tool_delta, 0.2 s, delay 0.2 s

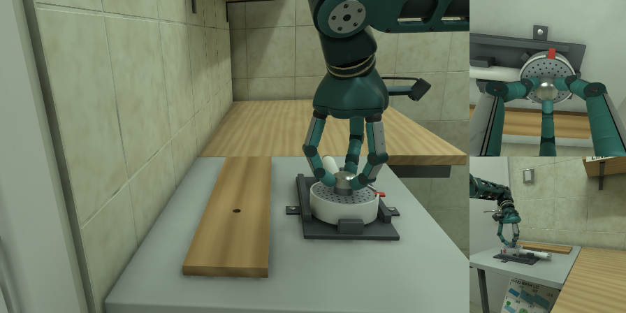R 151 196 483, 0 100 0, -51 0 -86, 25, tips 0 -21 152, 16 10 151, -19 11 152. Base. Camera 1064, -1 31 95, 100 4 0

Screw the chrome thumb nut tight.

R501499499499501439505t500497500i502501500m498502500 B500500500
